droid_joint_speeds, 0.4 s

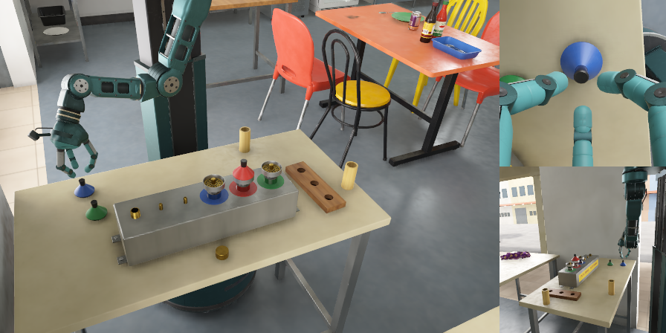R joints 96 19 89 21 -74 148, 70 -465 91, 0 1 -100, -44 90 0, 32, tips 0 -25 152, 21 12 153, -21 12 152. Torso joints 752. Base. Camera 1113 -775 831, -58 56 -59, 68 74 3

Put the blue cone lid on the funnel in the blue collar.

[-0.01, -0.02, -0.07, 0.00, 0.09, -0.02, 0.78, 0.000, 0.000, 0.000, 0.000, 0.000, 0.000, 0.000, 0.000, 0.000, 0.000, 0.000, 0.000, 0.000]
